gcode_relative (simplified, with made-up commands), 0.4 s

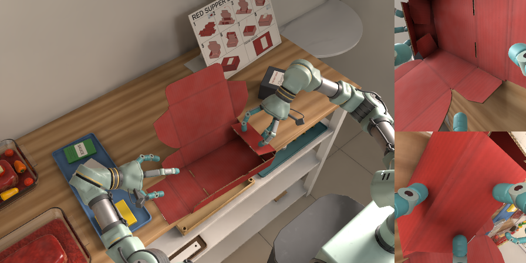R 508 -100 94, 0 63 -78, 1 78 63, 74, tips 0 -45 147, 39 23 146, -39 22 147. L 572 232 100, -17 -85 -50, -37 53 -76, 108, tips 0 62 147, 53 -31 147, -53 -31 147. Base. Camera 29 513 1058, 50 -38 -78, -62 -79 -1

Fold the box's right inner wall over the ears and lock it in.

T1 G91 G1 X0.0 Y0.2 Z0.1 A0.0 B0.0 C0.0 S74.7
T2 G91 G1 X8.7 Y-64.5 Z-16.1 A-2.8 B2.2 C1.9 S108.0
